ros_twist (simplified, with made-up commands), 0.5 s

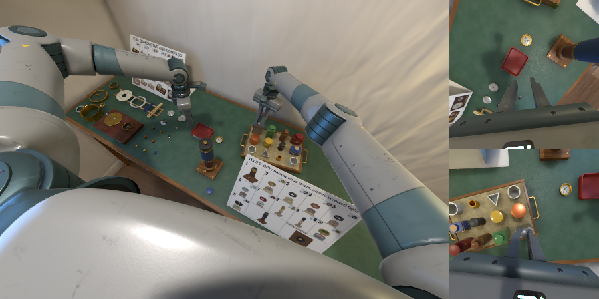R 703 40 120, -14 5 -99, 36 93 -1, 18. L 556 359 178, 0 0 -100, -87 -50 0, 35. Base. Camera 117 25 814, 47 17 -87, 34 -94 0

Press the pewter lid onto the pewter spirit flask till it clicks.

right_twist: {linear: {x: 0.001, y: -0.001, z: 0.028}, angular: {x: 0.00, y: 0.00, z: 0.00}}
right_gripper: {position: 0.000}
left_twist: {linear: {x: 0.001, y: 0.000, z: -0.001}, angular: {x: 0.00, y: 0.00, z: 0.00}}
left_gripper: {position: 0.035}
cmd_vel: {linear: {x: 0.000, y: 0.000}, angular: {z: 0.000}}
